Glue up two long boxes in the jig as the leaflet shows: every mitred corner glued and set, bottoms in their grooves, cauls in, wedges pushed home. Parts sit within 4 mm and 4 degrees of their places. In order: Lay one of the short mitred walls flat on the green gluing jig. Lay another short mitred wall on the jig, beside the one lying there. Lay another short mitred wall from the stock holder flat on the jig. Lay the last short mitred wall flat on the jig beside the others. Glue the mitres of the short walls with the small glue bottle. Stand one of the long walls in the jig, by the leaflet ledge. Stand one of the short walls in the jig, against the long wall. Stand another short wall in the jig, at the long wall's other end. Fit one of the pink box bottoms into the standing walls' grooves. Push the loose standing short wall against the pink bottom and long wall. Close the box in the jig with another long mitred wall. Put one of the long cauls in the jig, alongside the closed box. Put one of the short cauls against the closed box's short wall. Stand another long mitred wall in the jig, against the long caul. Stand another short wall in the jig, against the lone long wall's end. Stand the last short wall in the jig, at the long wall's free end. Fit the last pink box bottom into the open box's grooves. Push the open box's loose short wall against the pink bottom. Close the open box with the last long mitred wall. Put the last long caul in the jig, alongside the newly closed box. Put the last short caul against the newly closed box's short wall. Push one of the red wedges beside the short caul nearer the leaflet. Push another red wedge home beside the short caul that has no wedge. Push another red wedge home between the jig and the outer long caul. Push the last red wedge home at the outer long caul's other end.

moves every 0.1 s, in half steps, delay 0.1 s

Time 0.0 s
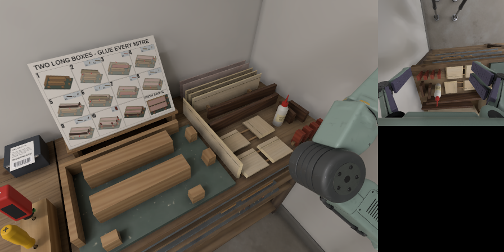C545 R621601359500600500408500460120e562584307

hold
R500494500
R500480500e500482500
R500466500e500464500
R502462499e497458499
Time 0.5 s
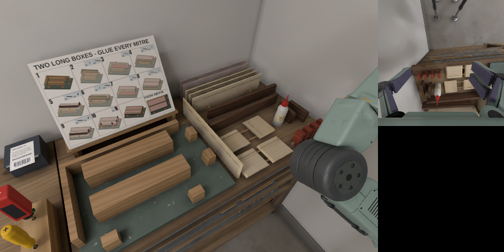C545 R621597359500600500408500460120e562580307

R500472500e497470499
hold
hold
hold
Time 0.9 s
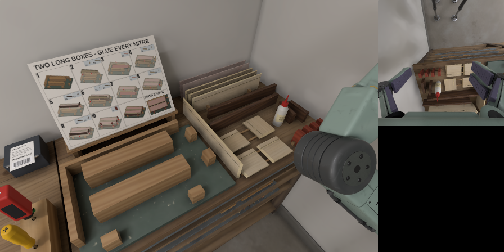C545 R621593359500600500408500460120e562576307

hold
hold
B500500501
B502499506
B506498514
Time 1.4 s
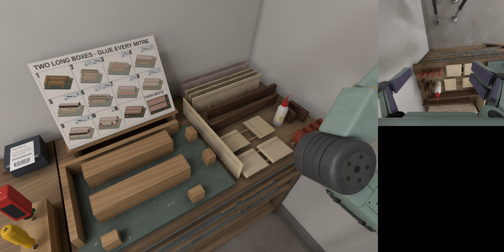C545 R621593359500600500409500459120e562576307

B512498525
B516497536
B520496545
B523495554
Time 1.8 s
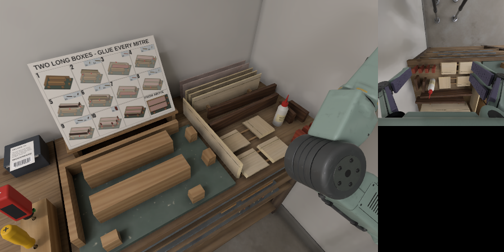C545 R608593361500600500413500451120e554576304

B527495561
B530494568
B533494573
B535494578
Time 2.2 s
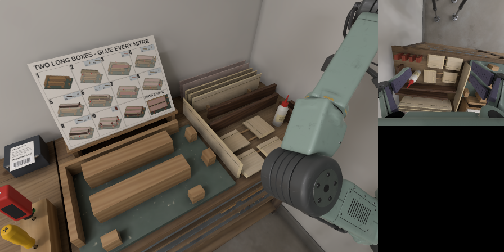C545 R579593362500600500426500433120e540576296

B535494580
B535494581
B536494582
B536494582
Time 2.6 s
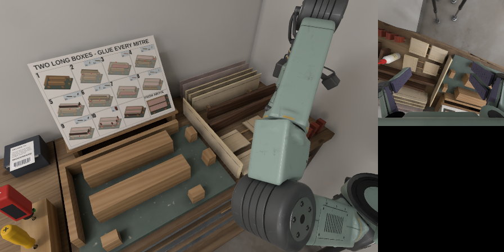C545 R552593356500600500441500419120e526576282

B534494577
B533494574
B530495568
B527495563
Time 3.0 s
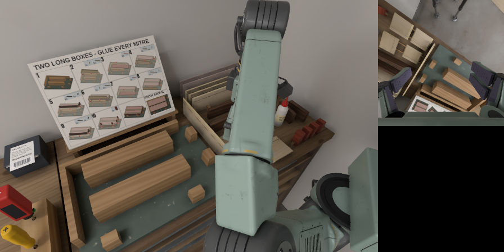C545 R525593345500600500460500409120e516576267

B524496555
B521496548
B517496538
B512497528
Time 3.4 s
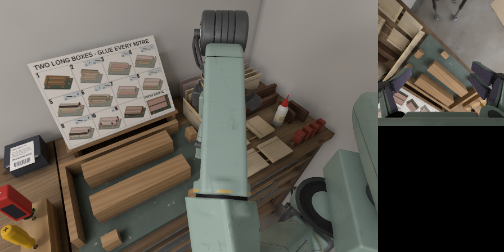C545 R509593334500600500473500404120e511576256

B507498518
hold
hold
hold
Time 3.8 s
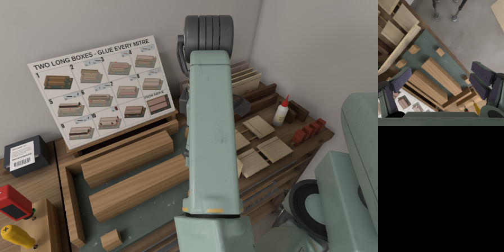C545 R506593332500600500476500403120e510576253

hold
hold
R524522529500508500481
R550546560500516500500
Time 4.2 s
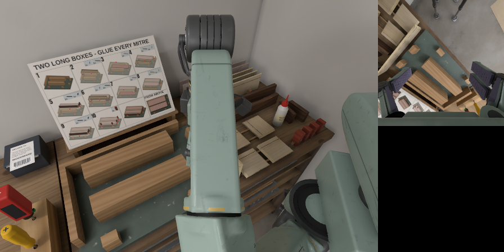C545 R508594333500600500474500403120e510576254

R561558579500520500500e465498553
R561558579500520500500e459502564
R561558577502520499500e447514577
R560558575502520499500e433534596
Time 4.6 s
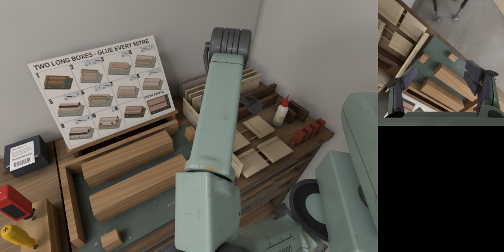C545 R520606349500600499461499408101e502576267

R563558576502522499500e424550616
R563560578502522499500e438544621
R561558577502520499500e466524608
R562556574502520499500e475528611
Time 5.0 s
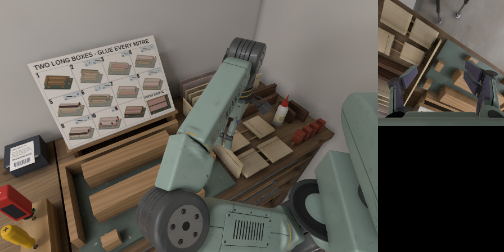C545 R533618365500600499448499415101e490584290

R560556575502520499500e483526610
R560556575501520497500e489532614
R560556575502520499500e496538615
R560556575502520499500e509532608
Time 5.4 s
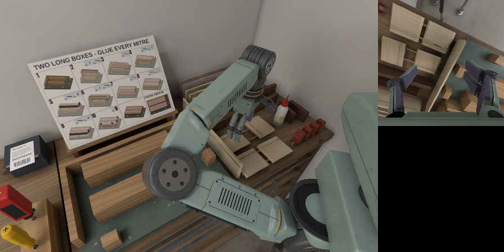C545 R547632382500600499435499424101e488590314

R561558579502520499500
R561556577502520499500
R560556575502518499500
R561558577502520499500
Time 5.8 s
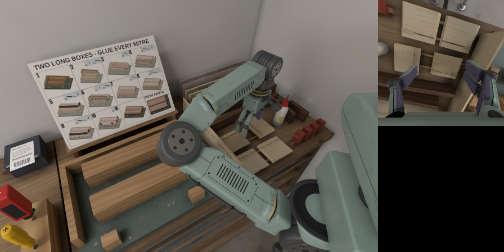C545 R559643398500600499425499434101e493594335

R561558577502520499500
R561558577502520499500
R557556574504520499500
R551550568504518499500
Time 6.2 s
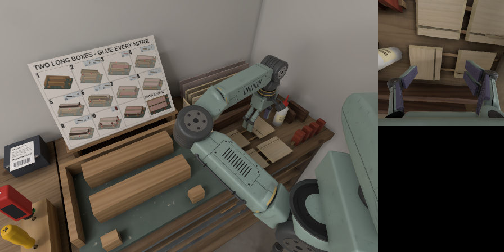C545 R572655413500600499416499446101e502599353

R533532545502512499500
R516516524
R503504507
hold
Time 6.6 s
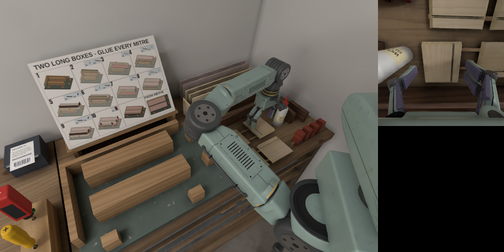C545 R575658417500600499414500449101e507602359

hold
hold
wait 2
R497528499
R496552500
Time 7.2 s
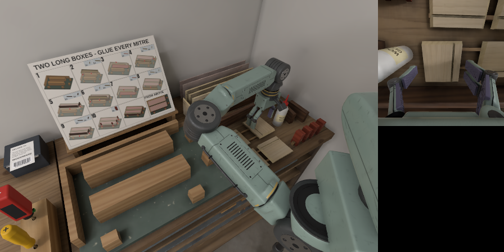C545 R575658418500600500414500449101e506603359

R496546500500498500500
R497520499
hold
hold
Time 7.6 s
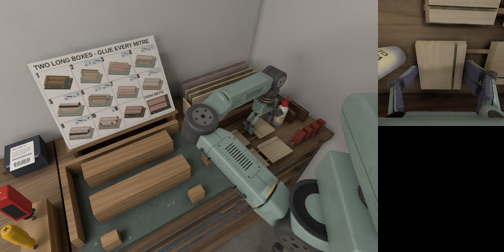C545 R574666417500600500415500448101e505606359

R501500502500500500479
hold
hold
hold
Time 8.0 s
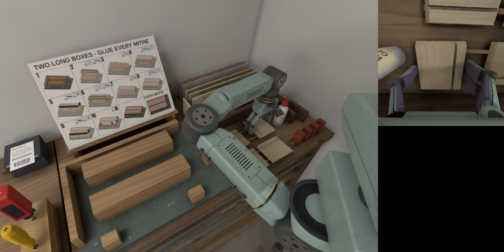C545 R574666417499600500415499448096e506605359

hold
hold
hold
hold
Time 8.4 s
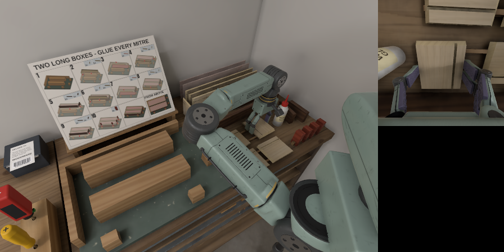C545 R574665417499600500415499448091e506605359

hold
hold
R500492500
R497474497
R477442490502494499500
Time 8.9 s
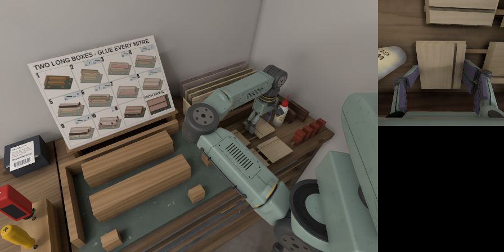C545 R574662417500600500415500448091e505604359

R455420479500486500500
R432422469500480500500
R414436463498476501500
R404454459498474501500
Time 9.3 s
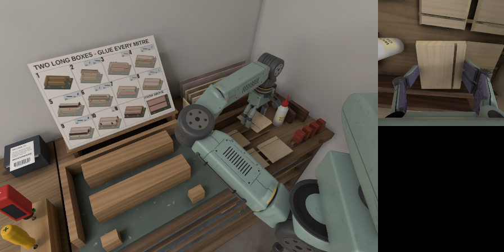C545 R561648412500600501422500437091e499597347

R398466454498472501500
R395476453498472501500
R393480452498470501500
R395484453500470500500
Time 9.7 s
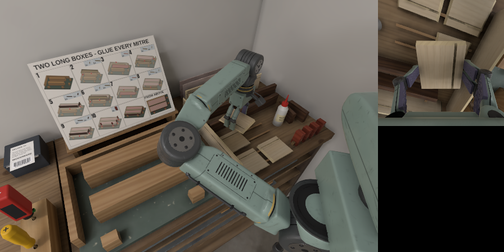C545 R540642402500600500436500423091e489596329

R393486452500468500500
R393490452498470501500
R395494453498470501500
R393496452498470501500
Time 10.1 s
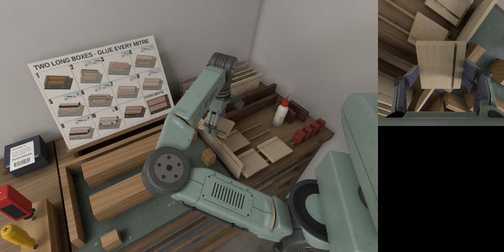C545 R518640392500600500455500411091e484597310

R394496454500470500500e491502424
R394498454500470500500
R394500454499470503500
R395500453499470503500
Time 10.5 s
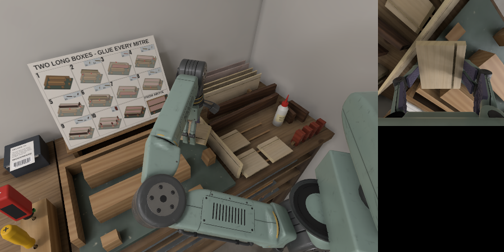C545 R493639381500600500477500403091e482599295

R393500452498470501500
R392500450500470500500
R390500451501470502500
R395500453499470503500
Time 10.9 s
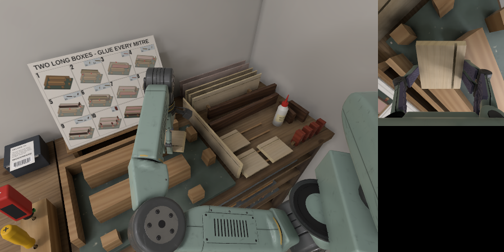C545 R471639371501600501499501400091e483601285

R396500455499470503500
R394502454500470500500
R393502452501470502500
R395502451499470503500
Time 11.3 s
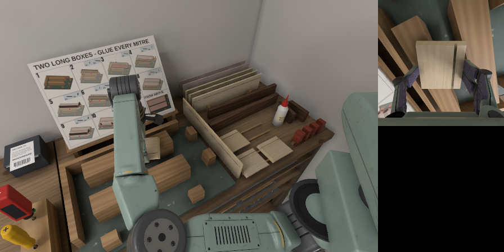C545 R452640363501600500518500402091e483602281

R395502453499470503500
R396502455501470502500
R392508455501470502500
R399518458499472503500
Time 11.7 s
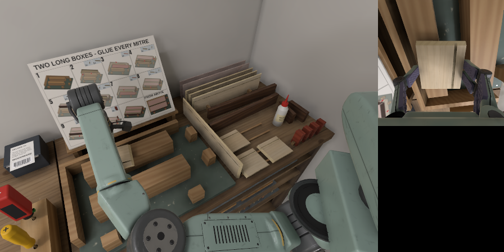C545 R430640353501600501539500408091e482603283

R409528461499474503500
R441526476499484503500
R477518492
R497510503
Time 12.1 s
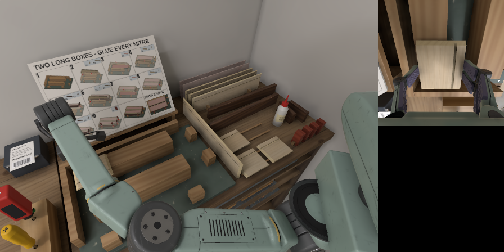C545 R417645347500600500549500413091e481606287

R501506504
hold
hold
R501504502500500500510
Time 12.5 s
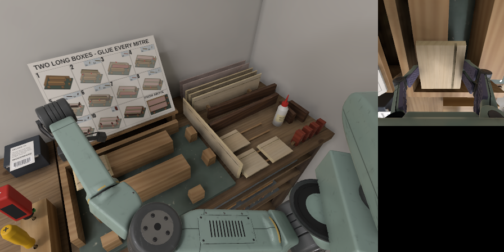C545 R417645347500600500549500413091e481606286

hold
hold
hold
hold
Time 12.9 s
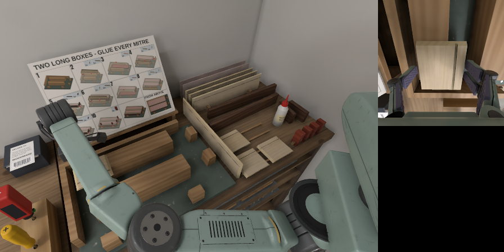C545 R417646347500600500549501413101e481606286

hold
R503484501
R510470504
R543460517
R578462529
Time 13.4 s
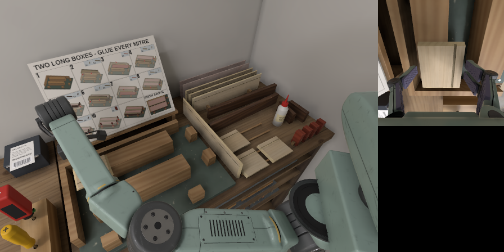C545 R419642348500600500549501413101e481603286

R601472537
R609486541499498498500
R611498542
R612502544
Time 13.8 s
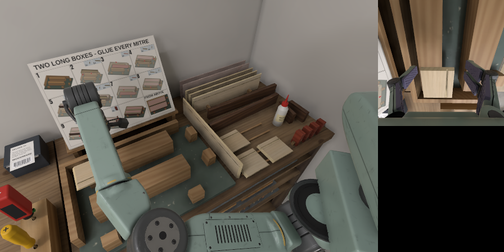C545 R442638357499600500550500413101e484600280

R609502543
R614502543
R614502543
R613504541
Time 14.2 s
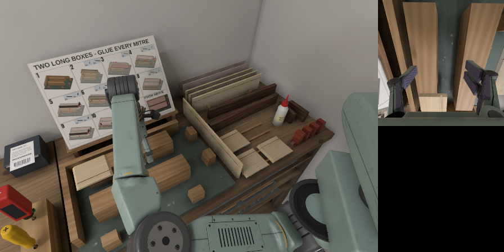C545 R465638366499600500550500413101e485597280

R609504543
R609502543501498497500
R612502544
R611502542
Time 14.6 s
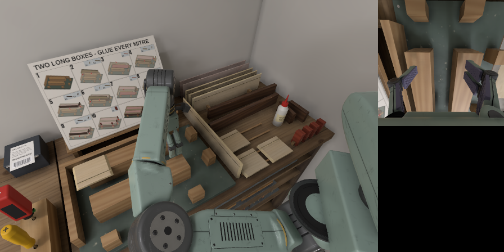C545 R485638373499600500551500414101e485594285

R611502542e494500556
R612502544e494504565
R609504543e498502570
R611504542e498510581
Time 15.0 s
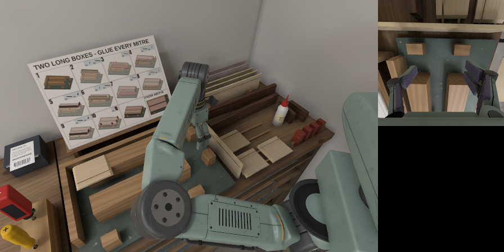C545 R508639382499600500551500414101e485593298

R609508541e501510584
R609516543499498498500e510498584
R602532539e510510584
R593550534e504534587
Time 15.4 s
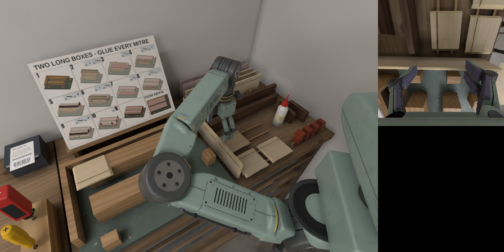C545 R530641390499600499552500414101e486594315

R571574528e499544569
R546584518
R523560508
R508530503
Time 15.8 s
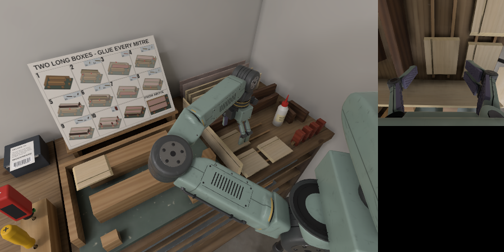C545 R543656395500600499552499414101e486601326

hold
R500502500
hold
hold
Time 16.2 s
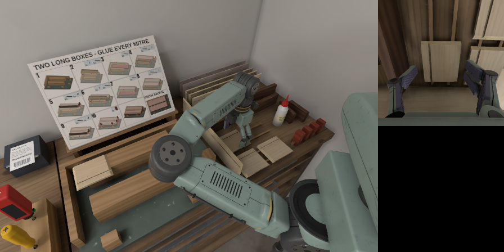C545 R544658396500600500552500414101e486601326

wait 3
R497530499
R497556499
R499548498
R500520500
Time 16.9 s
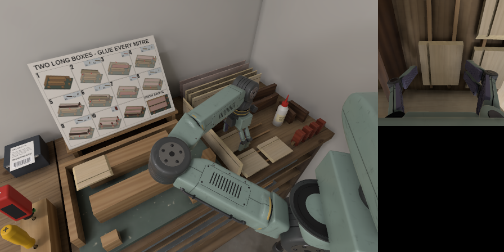C545 R543666395500600499552499414101e485605327

hold
hold
R500500500500500500479
R500500500
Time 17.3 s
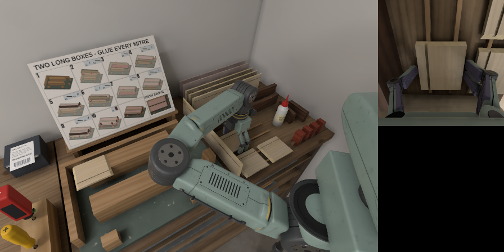C545 R543666395500600500552500414101e485605327

hold
hold
hold
hold
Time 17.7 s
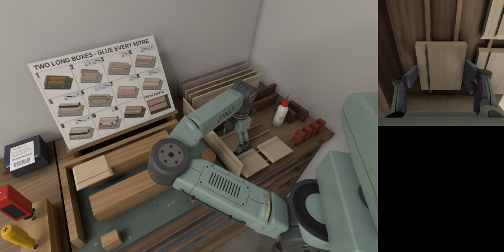C545 R544666395500600500552500414091e485605327

hold
hold
R498454501500498500500
R496406500500496500500
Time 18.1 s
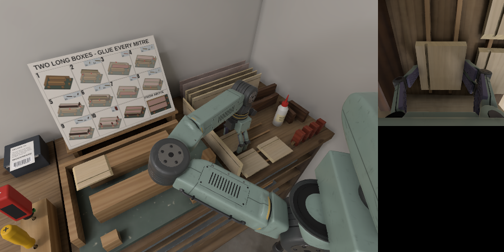C545 R543666395500600500552500414091e485604326

R492382497500492500500
R483386494500484500500
R461402488500466500500
R438428479500446500500e501468448
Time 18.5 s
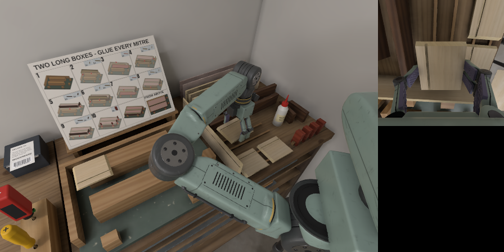C545 R541643395500600501559500419091e488593321

R418460472500426500500e485502441
R408490470498416501500e481512436
R404504469498414501500
R403504467498414501500
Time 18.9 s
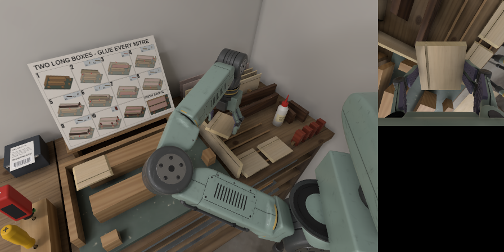C545 R521636388500600500595500467091e485593307

R403504467500412500500
R401506468500412500500e493512440
R404506469500414500500e492520452
R406506469499414503500e500506452
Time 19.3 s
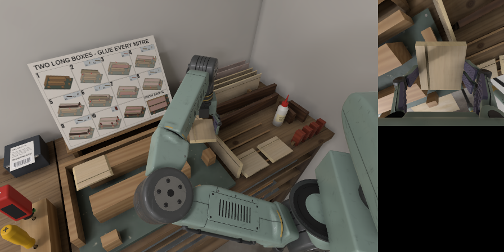C545 R504637382501600500598499522091e484594294

R405504467499414503500
R403504467499412503500
R404506469500414500500e499508470
R404508469500414500500e494518474
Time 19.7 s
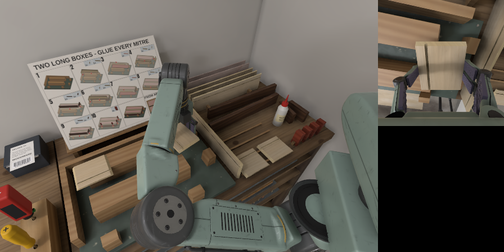C545 R484638376500600500567500575091e486593286

R401508468500412500500e497512477
R403508467499412503500
R404510469499414503500
R403514467499412503500
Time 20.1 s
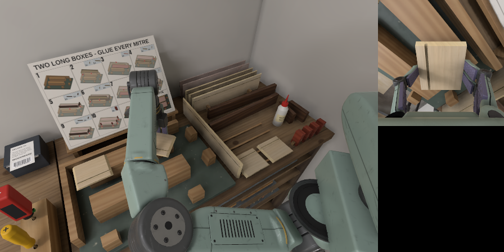C545 R464639369500600500509500600091e486594283

R406522469501416502500
R414526472501420502500
R443524482501448502500
R479518495
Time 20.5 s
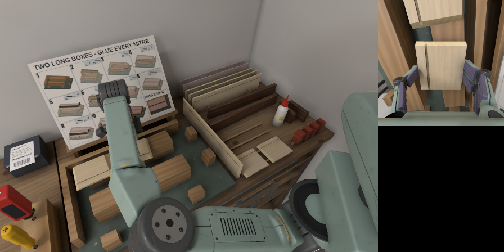C545 R446644363501600500453500588091e485594283

R498510501
R503506501
hold
hold
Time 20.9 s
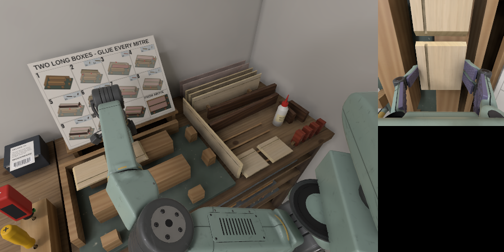C545 R444646363499600501450499587091e485595282

R503504501497500499510
hold
R501504502
hold
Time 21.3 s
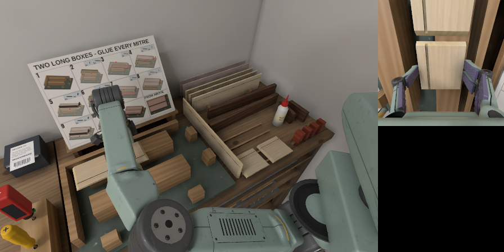C545 R445646363499600500450500587100e485595283

hold
hold
R502484499500502500500
R509468501500506500500
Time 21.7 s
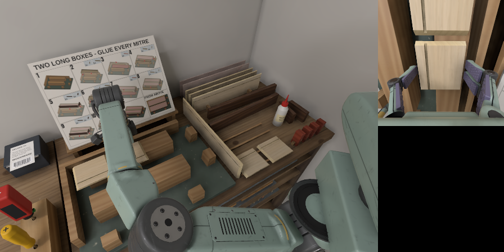C545 R445646363500600500450500587101e485594283

R537456507500524500500
R572454512500546500500
R597468515500562500500
R605484516499568498500
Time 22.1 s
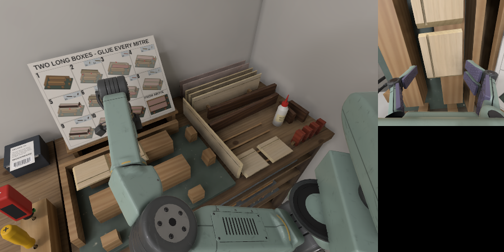C545 R454637365499600500471500596101e488591281

R610498517499570498500e498510490
R612504518499572498500
R608508517499570498500
R609508519499570498500
